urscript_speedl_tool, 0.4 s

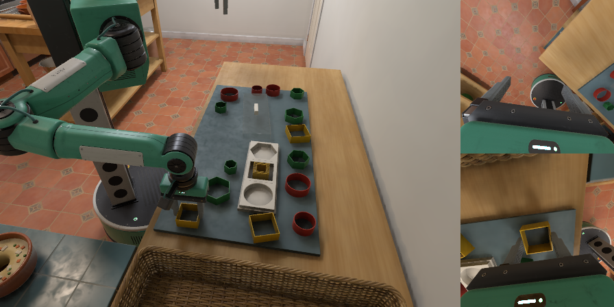R -113 603 448, -1 100 -1, -99 -1 12, 57. L -48 367 1557, 0 100 0, 39 0 -92, 110. Base. Camera 1448, 0 66 75, 100 0 0

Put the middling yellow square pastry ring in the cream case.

speedl(in_tool([-0.008, -0.008, -0.100, 0.00, 0.00, 0.00]), a=5) # right
rq_move(137) # right
speedl(in_tool([0.000, 0.000, 0.000, 0.00, 0.00, 0.00]), a=5) # left
rq_move(0) # left
set_base([0.000, 0.000, 0.000])
